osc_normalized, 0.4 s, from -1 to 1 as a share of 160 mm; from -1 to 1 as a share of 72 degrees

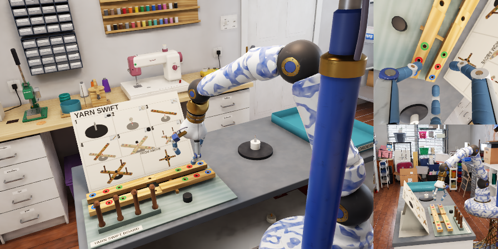R 469 298 115, 20 16 -97, 96 14 23, 63, tips 0 -39 146, 34 20 147, -34 20 146. Base. Camera -421 426 641, 90 -13 -42, -18 -98 -8

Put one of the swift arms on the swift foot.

[-0.221, 0.544, -0.016, 0.028, -0.010, 0.037, 0.12, 0.000, 0.000, 0.000, 0.000, 0.000, 0.000, 0.000, 0.000, 0.000, 0.000, 0.000, 0.000]
